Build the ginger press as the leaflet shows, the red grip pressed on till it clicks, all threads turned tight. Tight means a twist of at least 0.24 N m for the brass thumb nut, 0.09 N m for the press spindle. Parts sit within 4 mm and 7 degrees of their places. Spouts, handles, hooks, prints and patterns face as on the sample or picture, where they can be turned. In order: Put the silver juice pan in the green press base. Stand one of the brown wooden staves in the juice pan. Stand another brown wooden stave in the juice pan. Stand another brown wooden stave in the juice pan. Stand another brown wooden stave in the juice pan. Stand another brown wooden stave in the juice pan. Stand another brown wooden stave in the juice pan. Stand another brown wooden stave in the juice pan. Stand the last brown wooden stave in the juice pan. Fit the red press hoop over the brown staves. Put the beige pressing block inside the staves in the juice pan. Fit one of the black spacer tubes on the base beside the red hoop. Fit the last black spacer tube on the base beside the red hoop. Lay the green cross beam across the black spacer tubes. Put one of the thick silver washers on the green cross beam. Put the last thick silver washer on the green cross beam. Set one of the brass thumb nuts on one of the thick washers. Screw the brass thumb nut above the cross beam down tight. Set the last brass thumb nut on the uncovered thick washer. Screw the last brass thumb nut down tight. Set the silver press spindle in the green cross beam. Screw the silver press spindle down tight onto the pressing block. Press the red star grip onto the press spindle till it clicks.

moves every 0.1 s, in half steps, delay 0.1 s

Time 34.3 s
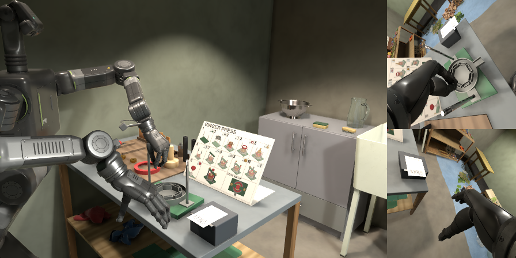C517 R471613425500600500600500496096t515488623i521606624m504606625r487607622l472604602e386552377 L466621538494597522420482558000t515460624i524447627m506444625r490459562l479460556e423540611

L521444565503498494500i499492499r500500502l500500502
L533476598504496493500r500500501
L542498618503496491500
L544512628503496491500l500501501e450512558
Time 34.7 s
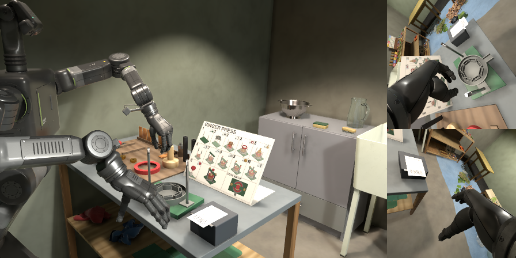C517 R471613425500600500600500496096t515488623i521606624m504606625r487607622l472604602e386552377 L470608549498597523419484557022t515472624i523435625m506435626r490460566l478460558e416534618

L544514631504496490500e453510549
L544512628505498489500
L545512626505498489500
L545512629504496490500l501500500
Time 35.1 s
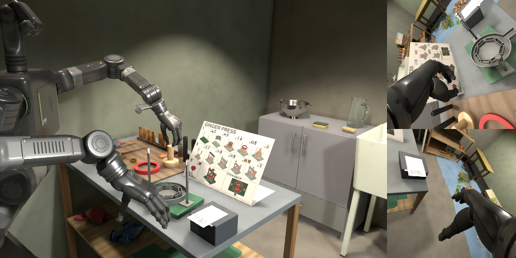C517 R471613425500600500600500496096t515488623i521606624m504606625r487607622l472604602e386552377 L480611574503597526417488555022t515472624i523435625m506435626r490460566l478461559e406536629

L545512629504496490500e469516526
L545512629504496490500
L545512629507496490500
L544516628507496490500
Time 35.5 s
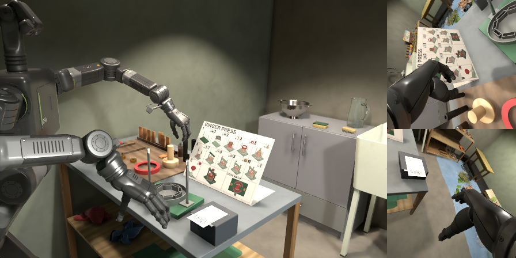C517 R471613425500600500600500496096t515488623i521606624m504606625r487607622l472604602e386551377 L489614600509595528415492552022t515472624i523435625m506435626r490460566l479461559e400540635

L545512626505498489500
L545512629504496490500
L545512626504496490500e513534493
L542518621507498490500e522538485
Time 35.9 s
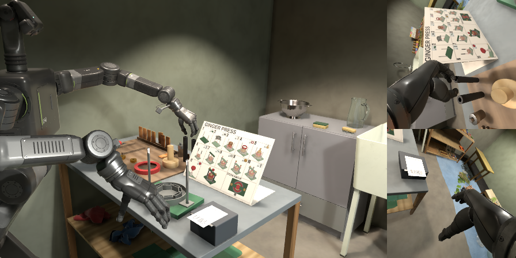C517 R471613425500600500600500496096t515488623i521606624m504606625r487607622l472604602e386551377 L499617629514594532413497549022t515472624i523435625m506435626r490460566l479461559e399548636

L539526609507498490500
L527546579
L515562548504498496500
L506558520503500497500
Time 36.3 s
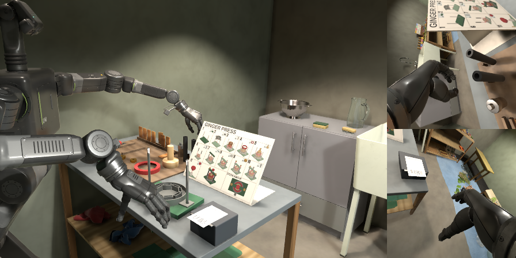C517 R471613426500600500600500496096t515488623i521606624m504606625r487607622l472604602e386551377 L506622647518592535412499548022t515472624i523435625m506435626r490460566l479461559e404556632

L503540506
L500520500
hold
hold
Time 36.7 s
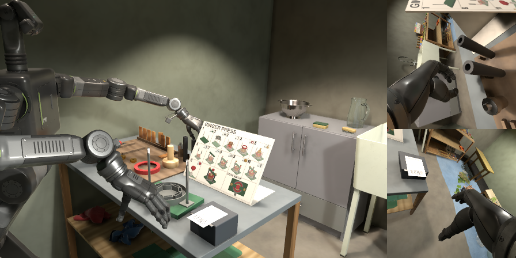C517 R471613425500600500600500496096t515488623i521606624m504606625r487607622l472604602e386551377 L507632650519591536412500548022t515472624i523435625m506435626r490460566l479461559e406563629

hold
L490492504500492500500
L480486509500484500500
L466476515500472500500
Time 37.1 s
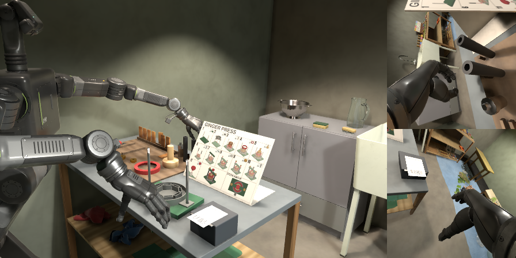C517 R471613425500600500600500496096t515488623i521606624m504606625r487607622l472604602e386551377 L506631650518591536411500545022t515472624i523435625m506435626r490460566l479461559e406563629

L457472519500462500500e472432529
L450470524500454500500e471428525
L445470525500452500500e465450525
L444472527500450500500e458478526
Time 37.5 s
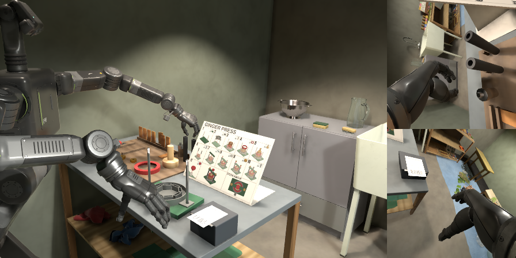C517 R471613425500600500600500496096t515488623i521606624m504606625r487607622l472604602e386551377 L498626655508591540402500521022t515472624i523435625m506435626r490460566l479461559e401551635

L444472530499446499500e460494525
L443484531499444499500e465496519
L441498532500442500500e475498512
L440516531500444500500e487506507
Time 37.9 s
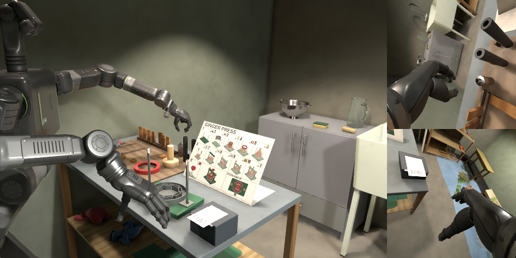C517 R471613426500600500600500496096t515488623i521606624m504606625r487607622l472604602e386552377 L486623660494591540401500484022t515472624i523435625m506435626r490460566l479461559e393548640

L441526532500444500500e494508503
L441532532500444500500
L443532531501446501500
L452526524500456500500
